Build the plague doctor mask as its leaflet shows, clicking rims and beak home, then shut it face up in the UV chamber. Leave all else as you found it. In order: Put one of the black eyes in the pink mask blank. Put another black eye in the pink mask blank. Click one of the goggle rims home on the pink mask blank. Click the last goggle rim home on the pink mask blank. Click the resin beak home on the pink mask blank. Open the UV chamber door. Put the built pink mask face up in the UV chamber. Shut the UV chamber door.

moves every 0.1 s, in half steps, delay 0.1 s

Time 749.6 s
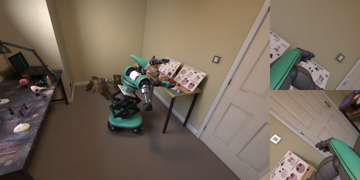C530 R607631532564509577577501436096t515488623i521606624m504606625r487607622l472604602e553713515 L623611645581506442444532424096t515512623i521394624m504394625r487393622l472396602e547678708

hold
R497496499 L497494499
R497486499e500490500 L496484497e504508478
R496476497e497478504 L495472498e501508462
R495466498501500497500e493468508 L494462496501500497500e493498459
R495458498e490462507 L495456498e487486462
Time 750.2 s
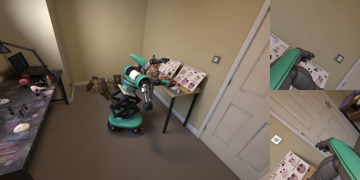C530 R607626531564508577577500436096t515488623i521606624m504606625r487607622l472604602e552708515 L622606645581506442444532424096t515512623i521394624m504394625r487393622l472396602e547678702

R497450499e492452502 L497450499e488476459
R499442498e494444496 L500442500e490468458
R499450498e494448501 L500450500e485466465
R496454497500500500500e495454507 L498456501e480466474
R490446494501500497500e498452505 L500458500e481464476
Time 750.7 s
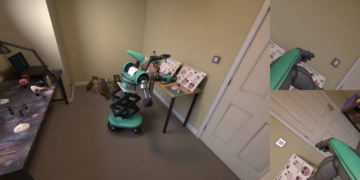C530 R606613531564507577577500436096t515488623i521606624m504606625r487607622l472604602e551695516 L621592644581506442444533424096t515512623i521394624m504394625r487393622l472396602e544670693

R483440493502500495500e499450503 L500458500e479464477
R479436488504500494500e498450501 L500456500e482464478
R477438489504500494500e496452500 L500460500e480464479
R477434489504500494500e495448498 L500458500e482462478
R477434489504500494500e495448498 L501458502e482462478
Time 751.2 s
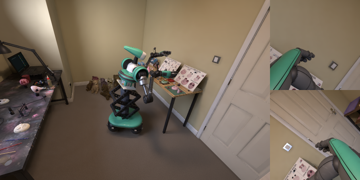C530 R601596528564502577577497436096t515488623i521606624m504606625r487607622l472604602e550682516 L621581644581506442444533424096t515512623i521394624m504394625r487393622l472396602e539660687

R474432488504500491500e496446497 L501454502e484460477
R477438489e496452500 L500458500e483462479
R479440488504500494500e496452502 L500460500e483460479
R479440488504500494500e496450502 L501460502e485460479
R477442489504500494500e496452500 L501460502e487460478
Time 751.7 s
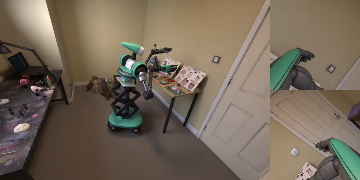C530 R595579525564495577577495436096t515488623i521606624m504606625r487607622l472604602e549668515 L621570644581506442444533424096t515512623i521394624m504394625r487393622l472396602e535649681

R479444490502500495500e496452500 L501460502e487460479
R480442492502500495500e497452499 L503460501e488460477
R482442491502500495500e497452499 L503460501e488460477
R482444491502500495500e496452500 L501458502e490460476
R482446491504500496500e496454500 L501460502e491460473
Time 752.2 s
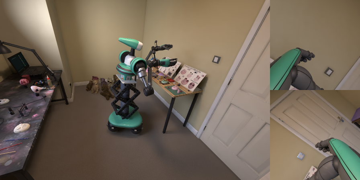C530 R590564523563491577576492436096t515488623i521606624m504606625r487607622l472604602e548656515 L622559645582506442444533424096t515512623i521394624m504394625r487393622l472396602e531639676

R483448493503500496500e496456500 L503462501498500501500e492462470
R486454494503500496500e494460505 L503468501e489466470
R488466495501500497500e493468513 L503476501e486472471
R494480496e495482512 L501486502501500502500e490484471
R497492499 L501496502e499496476
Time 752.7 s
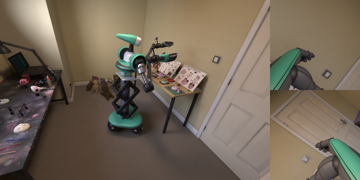C530 R586554521563488577576491436096t515488623i521606624m504606625r487607622l472604602e547646517 L622552645581506442444532424096t515512623i521394624m504394625r487393622l472396602e528631668

L503502501
hold
R500496500
hold
hold
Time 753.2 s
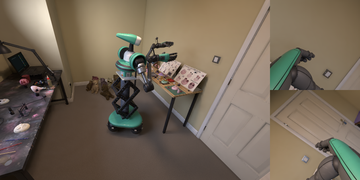C530 R586554521563488577576491436096t515488623i521606624m504606625r487607622l472604602e547646516 L623552645581507442443532424096t515512623i521394624m504394625r487393622l472396602e529631667

B505503500
B514508500
B523513500
B530517500
B535520500
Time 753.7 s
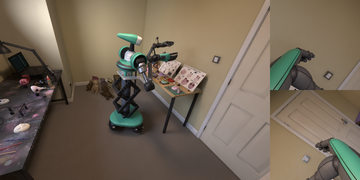C530 R591554529563488577576491436096t515488623i521606624m504606625r487607622l472604602e552646524 L628552653581507442444532424096t515512623i521394624m504394625r487393622l472396602e534631675

B538521500
B539521500
B537520500
B532518500
B526515500
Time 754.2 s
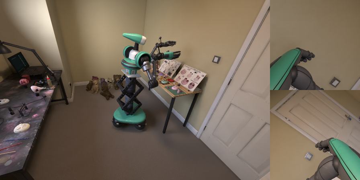C530 R606554549563488577576491436096t515488623i521606624m504606625r487607622l472604602e565646542 L642552673581507442443531424096t515512623i521394624m504394625r487393622l472396602e547631692

B518510500
hold
hold
hold
hold
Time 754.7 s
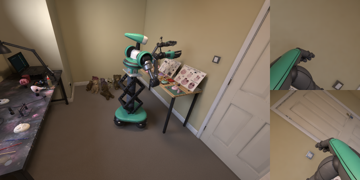C530 R607554550563488577576491436096t515488623i521606624m504606625r487607622l472604602e568646546 L643552674581506442443532424096t515512623i521394624m504394625r487393622l472396602e550631697

hold
hold
hold
hold
hold
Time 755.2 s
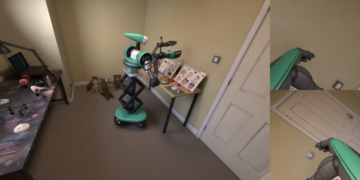C530 R607554551563488577576491436096t515488623i521606624m504606625r487607622l472604602e568646546 L643552675581506442443532424096t515512623i521394624m504394625r487393622l472396602e550631697

hold
hold
Rm500499500
Ri498500500m500488501r500494501l500499500
Ri496500500m500457488r500467498l502482507
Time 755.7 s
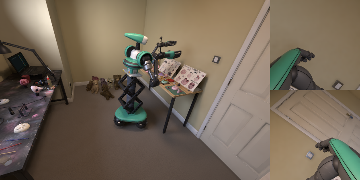C530 R607554551563488577576491436096t515488623i521606624m504604626r487606622l472604602e568646546 L643552675581506442443532424096t515512623i521394624m504394625r487393622l472396602e550631697

Ri495500500m502442464r502438474l505451500
Rm502455454r502444453l507437475
Ri498500500m502479464r503467451l505454453
Rr502492471l503482460
Rm500498493r500499490l500499479
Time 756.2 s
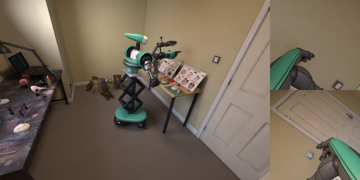C530 R607554551563488577576491436072t515488623i516605624m506544578r490539571l478538564e568646546 L643552675581506442443532424096t515512623i521394624m504394625r487393622l472396602e550631697

Rm500499496l501500496
R510508493498500501500t500505501i499495501r500501496l501501497 L496502504503500501500
R529522478496502504500t500510501i499489501 L489510514505498502500e489502537
R551542477494502510500t500512501i500489501l500501498 L479520526509498504500e478502567
R566560494491504513500t500511499i500488496 L470530538513496507500e467500590
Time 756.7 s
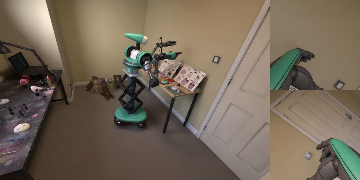C530 R613559548564492576576492436057t515497624i515595625m506543575r490540567l479539560e566648548 L641554677582510443444534424096t515512623i521394624m504394625r487393622l472396602e547632704

R573572512488506515500t500511494i500487488 L461536547515496508500e456502591
R575578525486506516500t500512487i501486483 L459542552519496511500e451510576
R574580532486506516500t500512484i501489487 L457542553521496510500e449514559
R573582537487506518500t501510487i502490493 L455544554521496510500
R571582543487506518500t501509493i500497498 L455544554521496510500
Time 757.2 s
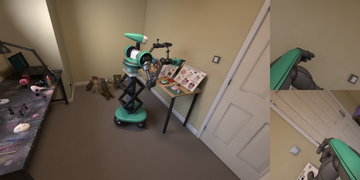C530 R632579554567510574574495433029t516515609i516575608m506543575r490540566l479539560e558656556 L631566691583525450444541428096t515512623i521394624m504394625r487393622l472396602e535635722

R568580546485506519500t500503498i500496500 L457544553521496510500
R561580550485506519500t500505500i500498500 L458544555521496510500
R554580554486506516500t500503500 L458544555521496510500
R545582558486506516500t500503499i500496499m500500499r500500499l500500499 L457544553521494510500
R534580559487506518500t500499500i500499500l500500499 L455544554521494512500e427500541
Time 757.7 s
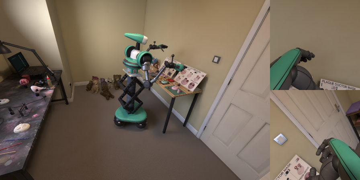C530 R648601567567530568572498430020t516522606i517571608m506543575r490540566l479539560e550659560 L619578705582541460443549434096t515512623i521394624m504394625r487393622l472396602e518638733

R531580556485506519500t500500499i500498500 L455544554520496512500e422496541
R534578550487506518500t501501500i500501500l500500501 L457544553519496511500e421496535
R542580544487504518500i500501500 L459546552521494510500e420496527
R553580538487504518500r500500501 L459546552521494510500
R560580535484504517500 L457544553521496510500
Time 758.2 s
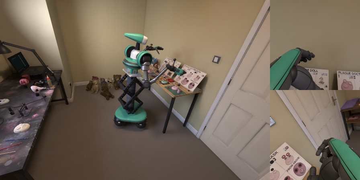C530 R658623579564548560569500427019t517523606i517571608m506543574r490540566l478539560e549661563 L608591720579555472441555440096t515512623i521394624m504394625r487393622l472396602e497637741

R563582536486506516500e530496507 L457546553521496510500
R563580536486506516500 L457546553521494510500
R562580534486506516500 L459546552519494511500
R562580534487506518500 L459546552519494511500
R563580536487504518500 L457546553519494511500
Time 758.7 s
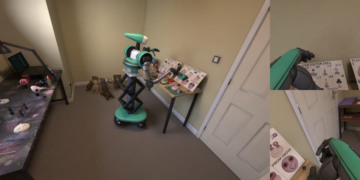C530 R675645588558564550565501424019t517523606i517571608m506543574r490540566l478539560e559659567 L597603734575565486439560448096t515512623i521394624m504394625r487393622l472396602e475634742

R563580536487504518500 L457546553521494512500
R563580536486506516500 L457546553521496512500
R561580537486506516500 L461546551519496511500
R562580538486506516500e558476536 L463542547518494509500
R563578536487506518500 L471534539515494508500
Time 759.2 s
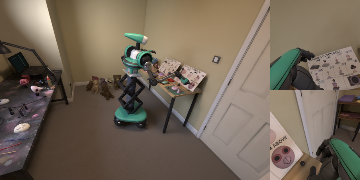C530 R691666597549578539562500422019t517523606i517571608m506543574r490540566l478539560e572655576 L586615748569573502435562456096t515512623i521394624m504394625r487393622l472396602e460632737

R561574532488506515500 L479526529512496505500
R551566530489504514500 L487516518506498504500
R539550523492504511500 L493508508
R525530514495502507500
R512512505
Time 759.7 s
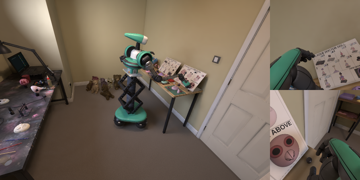C530 R703682603540587530559500420019t517523606i517571608m506543574r490540566l478539560e585647586 L582620752567574507434563458096t515512623i521394624m504394625r487393622l472396602e456633735

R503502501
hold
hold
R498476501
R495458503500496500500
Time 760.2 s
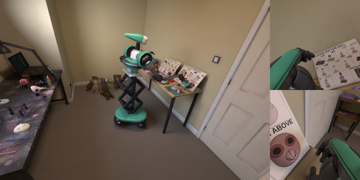C530 R703679604540587530559500420019t517523606i517571608m506543574r490540566l478539560e586647586 L582620752567574507434563458096t515512623i521394624m504394625r487393622l472396602e456633735

R480472510500482500500
R463502516502470499500
R455520518502464499500
R457522517502464499500
R465518515500470500500
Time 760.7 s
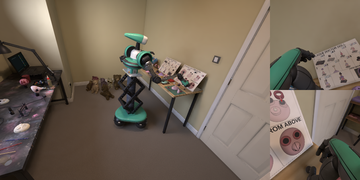C530 R693681608531587539579500438019t517523606i517571608m506543574r490540566l478539560e578652579 L582619752567574507434563458096t515512623i521394624m504394625r487393622l472396602e456633735

R475514513500478500500
R486506507
hold
R500498500
hold
R503502501
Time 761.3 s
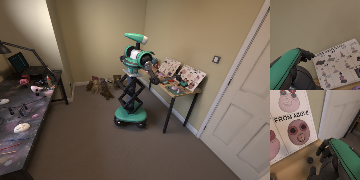C530 R690682609528587541583500444019t517523606i517571608m506543574r490540566l478539560e575654576 L582619752567574507434563458096t515512623i521394624m504394625r487393622l472396602e456633735

R516516501
R530534503
R538550505
R537556506
R522550504500500500500
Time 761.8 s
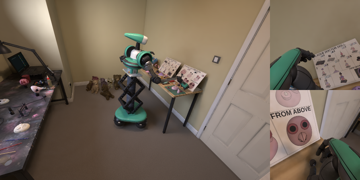C530 R698691610528587541583500444019t517523606i517571608m506543574r490540566l478539560e581651581 L582619752567574507434563458096t515512623i521394624m504394625r487393622l472396602e456633735

R507538501
R500520500
hold
hold
hold
hold
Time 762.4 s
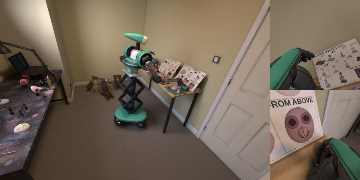C530 R699696610528587541583500444019t517523606i517571607m506543574r490540566l478539560e582650582 L582619752567574507434563458096t515512623i521394624m504394625r487393622l472396602e456633735

hold
R499506498
R500510500
R500500500i499501501
hold
R500500500i499501501
hold
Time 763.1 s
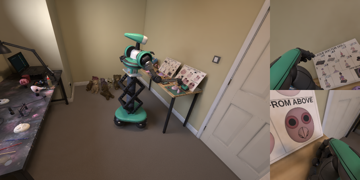C530 R699696610528587541583500444019t517523606i517571607m506543574r490540566l478539560e582650582 L582619752567574507434563458096t515512623i521394624m504394625r487393622l472396602e456633735

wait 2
R500500500t500501500i500499501
Rt500505500i500495500
Ri501495500
R500500500i501495500
Ri501495500
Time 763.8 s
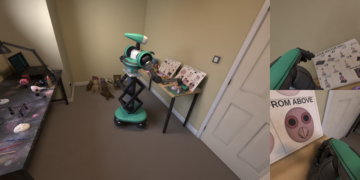C530 R699696610528587541583500444012t517528606i518566608m506543574r490540566l478539560e582650582 L582619752567574507434563458096t515512623i521394624m504394625r487393622l472396602e456633735

Rt500501500i500495500
Rt500502500i500495500
Ri499500500
Rt500501499i500498499r500500499l501500499
Rm500500498r500500497l501500497
Rt500501499i500496498m500500497
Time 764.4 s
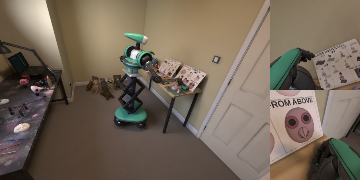C530 R699696610528587541583500444009t517529606i518563608m506543574r490540566l479539560e582650582 L582619752567574507434563458096t515512623i521394624m504394625r487393622l472396602e456633735

Rr500500497
R500496500i500497499m500500497r500500497l500500498
R500476500r500501498l500501498
R492456497m500501498r500501498
R464448491
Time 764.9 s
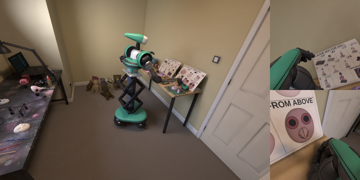C530 R699693610528587541583500444009t517529606i518562608m506543569r490540562l479540556e581650581 L582619752567574507434563458096t515512623i521394624m504394625r487393622l472396602e456633735

R433454482
R412460477
R403464477503498501500
R403470477
R410472480e427518458
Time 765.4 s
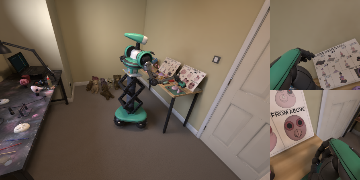C530 R679682606528586542583500444009t517529606i518562608m506544568r490541561l479540555e563659571 L582619752567574507434563458096t515512623i521394624m504394625r487393622l472396602e456633735

R429478484
R449484488
R472492494
hold
hold
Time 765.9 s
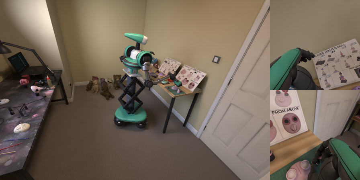C530 R665678603528586542583500444009t517529606i518562608m506544568r490541561l479540555e554660566 L582619752567574507434563458096t515512623i521394624m504394625r487393622l472396602e456633735

hold
R506510513
R514520524
R519526533
R519528533
